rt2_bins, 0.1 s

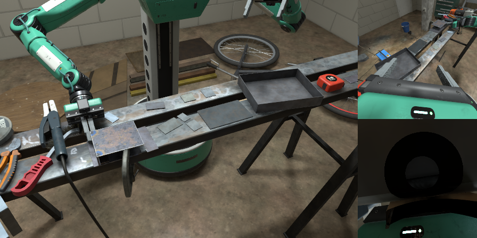R 677 -514 922, 94 -2 -34, 1 100 -1, 3. L 506 155 1126, 56 -63 -53, -81 -56 -18, 110. Camera 1357 -538 1563, -68 30 -66, 39 92 1

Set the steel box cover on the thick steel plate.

0 128 128 139 128 128 128 255 128 128 128 128 128 128 0
